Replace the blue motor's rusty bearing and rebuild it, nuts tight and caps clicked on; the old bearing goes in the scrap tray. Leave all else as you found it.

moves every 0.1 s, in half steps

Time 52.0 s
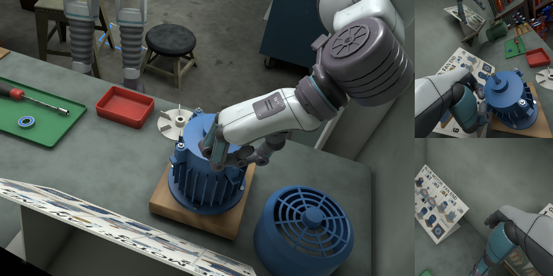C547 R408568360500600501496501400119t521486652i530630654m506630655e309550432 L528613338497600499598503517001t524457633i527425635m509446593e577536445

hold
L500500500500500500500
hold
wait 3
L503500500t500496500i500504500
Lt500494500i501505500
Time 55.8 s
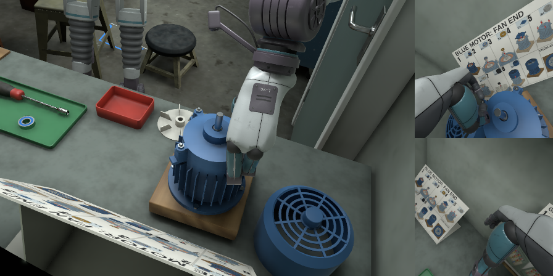C547 R408568360500600501496501400119t521486652i530630654m506630655e309550432 L529614339501600507515493599004t524459634i526424636m509444578e586525457

hold
Li500501500m500501504
Lt500499499m500501507
L500500500500504500500i500503500m500500507
L500500500498510501500m500500508
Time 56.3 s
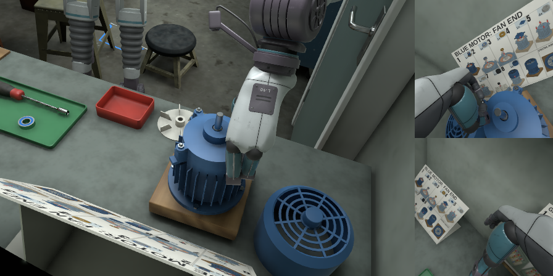C547 R408568360500600501496501400119t521486652i530630654m506630655e309550432 L528614339502600507518493598003t524458634i526425636m509445585e586525457

L502498499498524501500m500500507
L502496499498542501500m500501506
L500494500497554502500i500501499m500500503
L499494498498558504500
L500496500498558504500m500500501
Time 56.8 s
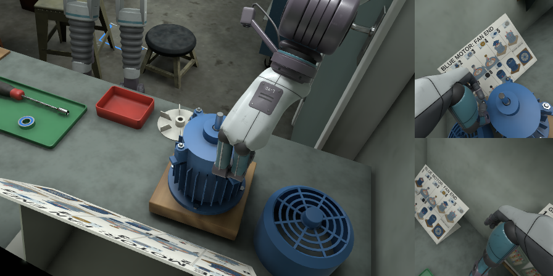C547 R408568360500600501496501400119t521486652i530630654m506630655e309550432 L529612339503600503557496582002t524458633i527426635m509446592e586527458

L499500498496558505500
L502502499496558505500
L502502499499560506500
L499500498499568506500
L499500498500576507500
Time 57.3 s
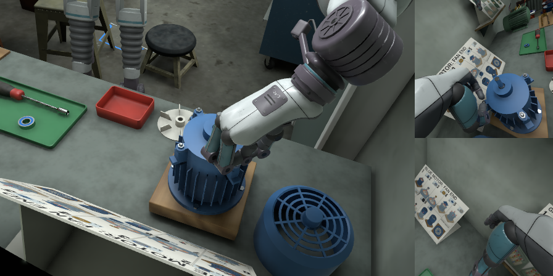C547 R408568360500600501496500400119t521486652i530630654m506630655e309550432 L529612339499600499594501535001t524458633i527426635m509446593e582535452

L499502498500584507500e440524427
L499502498502596506500
L496500498503604508500
L494502499506598505500e384508394
L494506499506586501500
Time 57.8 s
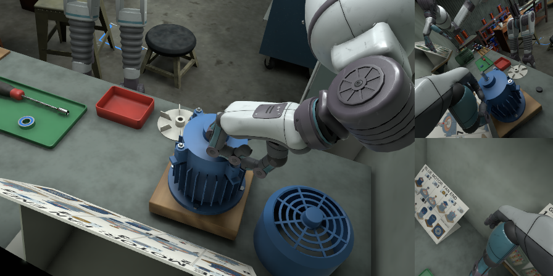C547 R408568360500600501496501400119t521486652i530630654m506630655e309550432 L528613338492600502587508451002t524458633i527426635m509446593e560540429

L497502500503564498500
L498502501505544496500
L501502502505524496500
L501502502
hold
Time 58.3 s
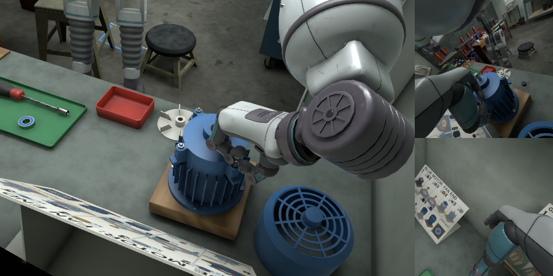C547 R408568360500600501496501400119t521486652i530630654m506630655e309550432 L528613338493600506569509429001t524458633i527426635m509446593e546541419

hold
hold
L501502502499500498500
hold
Li500499501
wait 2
L500504500t500497500i500503500
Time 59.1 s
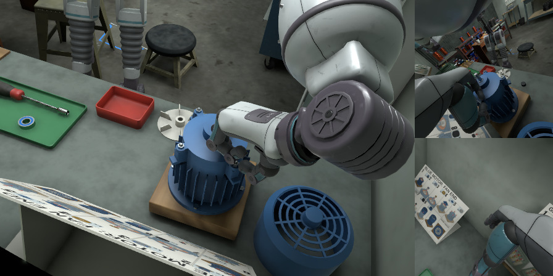C547 R408568360500600501496501400119t521486652i530630654m506630655e309550432 L528613338494600506570509429001t524458633i527426636m509446593e546541419

Lt500495500i501505500
L500504500i501505500
Lt500496500i500500499
L502502499499494498500t500500499i500502499
L502502499499480498500t501497498i501504498m500500498
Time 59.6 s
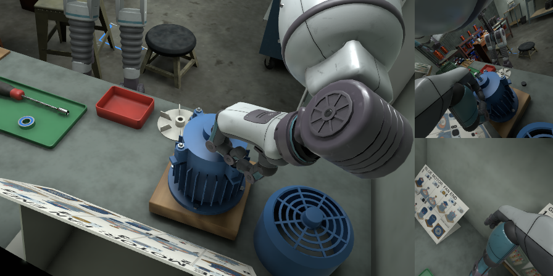C547 R408568360500600501496501400119t521486652i530630654m506630655e309550432 L528614338494600506572508431000t524454633i527429635m509446593e546541420

L502502499499448498500t501497498i501505498m500500496e564496545
L503502500498416497500i501505498
L506500501496396495500t500496498m500500496e622492602
L506500501496390495500t500495498i500506498m500500496
L504500502496398495500t501495497i501506497m500500496
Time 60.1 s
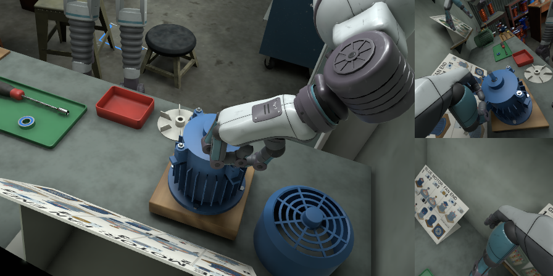C547 R408568360500600500496500400119t521486652i530630654m506630655e309550432 L528614338499600501600501507000t524454633i527429636m509446586e571539439

L502500503498410497500t501494497i501507497m500500496e576476585
L501500502498418497500m500500496
L501500502500428497500t501493497i501508496m500500496
L501500502502436499500m500499497
L501500502500440497500t501493496m500499498e523470528
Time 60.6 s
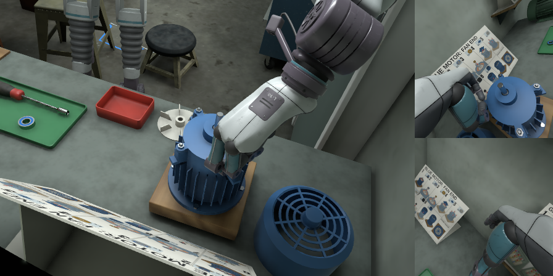C547 R408568360500600501496501400119t521486652i530630654m506630655e309550432 L529614338502600503572497569000t524454633i527429636m509445581e584532455

L501500502500440497500
L501500502500442497500m500499498
L502500503502442499500
L501500504503444498500
L500500503503452498500e500508503
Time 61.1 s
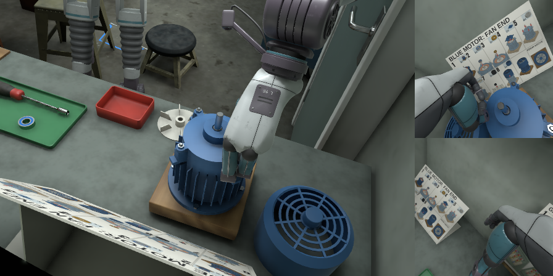C547 R408568360500600501496501400119t521486652i530630654m506630655e309550432 L529614339502600507527493596000t524454633i527429635m509444579e587527458

L500500503502464499500
L500500503500480500500
hold
hold
Lt501494497
Lt501497499i501504499
Lt500501500i500499500
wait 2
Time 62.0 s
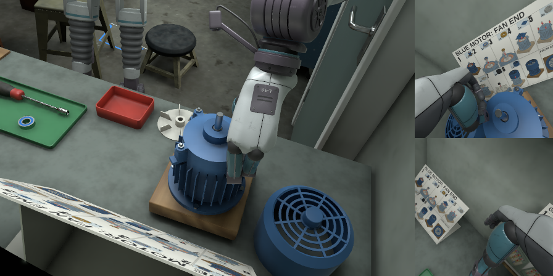C547 R408568360500600501496501400119t521486652i530630654m506630655e309550432 L529613339501600507515493599000t524454633i527428636m509444579e587528458

Lt500502500i500499500
Lt500503500i500498500
Lt500502500
hold
L500500500500506500500
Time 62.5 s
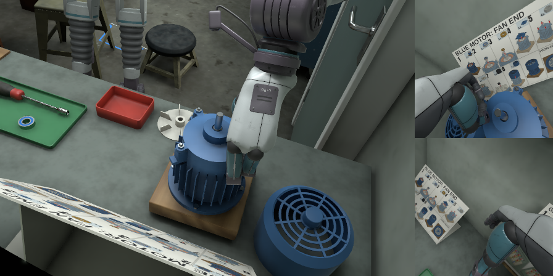C547 R408568360500600501496501400119t521486652i530630654m506630655e309550432 L528614339501600507516493599001t524457633i527426636m509444579e587528458

L500500500499512498500m500500501
L502498499497528500500m500501507
L500496500497546502500t500501500m500502509
L502494499497556502500m500502509
L500494497497560502500m500500507
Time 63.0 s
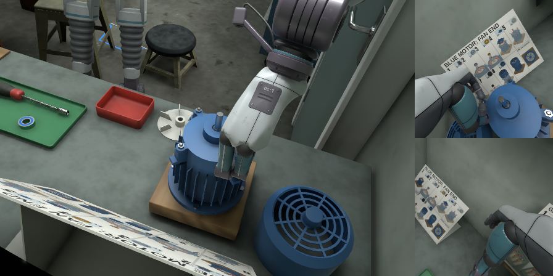C547 R408568360500600501496501400119t521486652i530630654m506630655e309550432 L529612339503600504550495586001t524458633i527426636m509446588e587529459

L499498498498562504500m500500505
L499500498497562507500
L499500498497560507500
L502500499497564507500m500500501
L499500498499572506500
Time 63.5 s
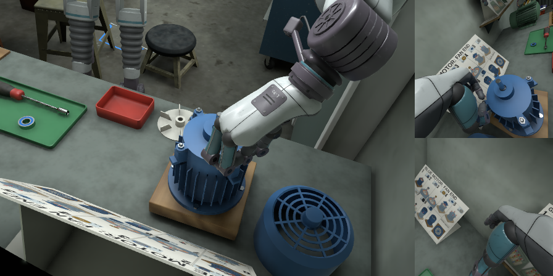C547 R408568360500600501496501400119t521486652i530630654m506630655e309550432 L529612339500600499590500544001t524458633i527426636m509446592e583536454

L499502498500578507500
L498502497500588507500e432520419
L499502496502602506500
L498502497504604505500
L494504499505594504500e385502398
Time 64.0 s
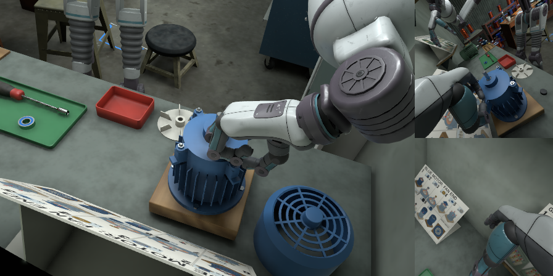C547 R408568360500600501496501400119t521486652i530630654m506630655e309550432 L528613338493600501591507459001t524458633i527426636m509446593e563542433

L496504501506578501500
L498502501504558499500
L500504503505536496500
hold
L501502502502504496500
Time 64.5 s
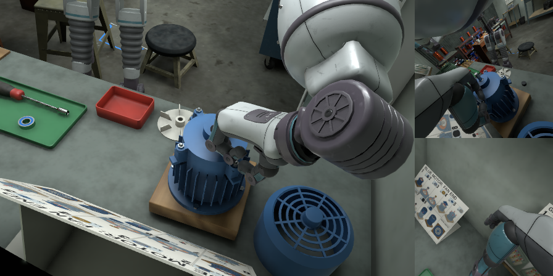C547 R408568360500600501496501400119t521486652i530630654m506630655e309550432 L528614338493600506570509429001t524458633i527426635m509446593e546542420

hold
L501502502
Lt500497500i500503500
Lt500495500i500505500
hold
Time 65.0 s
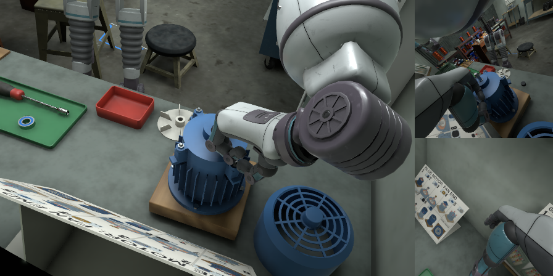C547 R408568360500600501496501400119t521486652i530630654m506630655e309550432 L528614338494600506570509429000t524455633i527429636m509446593e545542420

Lt500496501i500500499
L502502499t501500499i501502498
Lt501497497i501505497m500500497
Lt501495496i501508496m500501496
Lt501494497i501508497
